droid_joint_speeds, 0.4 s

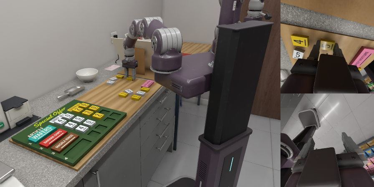R joints 82 -6 10 131 0 45 -82, 97 -432 1222, 0 0 -100, 0 -100 0, 94. L joints -13 79 8 41 1 53 -46, 597 62 943, -1 -1 -100, -86 -52 1, 45. Torso joints 874. Base. Camera -610 729 1493, 76 -47 -44, -53 -85 -2

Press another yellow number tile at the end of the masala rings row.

[0.00, 0.00, 0.00, 0.00, 0.00, 0.00, 0.00, 0.00, 0.02, -0.41, 0.15, 0.33, -0.01, -0.09, -0.02, 0.63, 0.000, 0.000, 0.000, 0.000]
